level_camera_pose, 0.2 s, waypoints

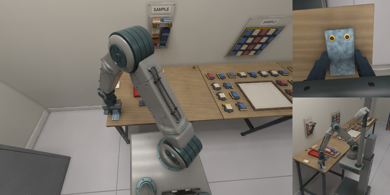R -212 681 330, 1 99 -10, -100 0 -8, 47. Base. Head -5 56. Camera 695, 0 83 56, 100 0 0
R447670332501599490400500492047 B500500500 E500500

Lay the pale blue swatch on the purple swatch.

R452663335498599490401499511037 B501500500 E499500
